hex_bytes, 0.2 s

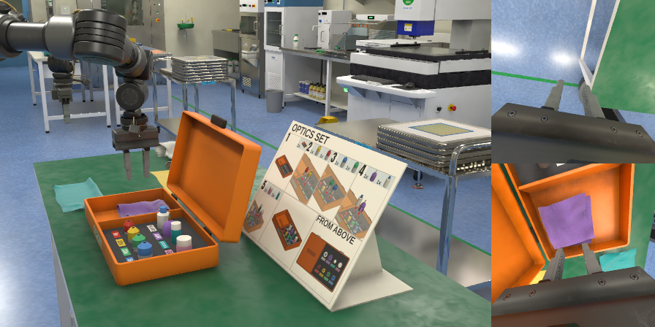R -284 427 1362, 0 100 0, -91 0 -40, 34. L -665 412 1993, 1 100 -1, 36 -1 -93, 36. Base. Camera 543, 0 28 96, 100 0 0

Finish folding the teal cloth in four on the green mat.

6B28E9826800800800A838259638187C9822971A65800800800
